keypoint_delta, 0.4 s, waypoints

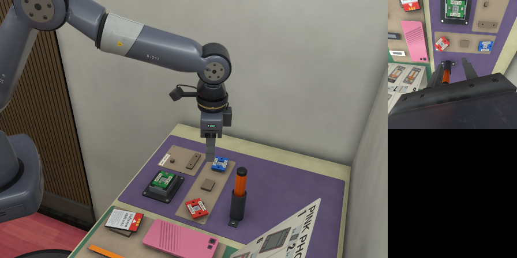R 46 537 680, 1 100 -1, 4 1 100, 46. Base. Camera 714, 1 57 82, 100 -1 0

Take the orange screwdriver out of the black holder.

R546482471550500519449501479
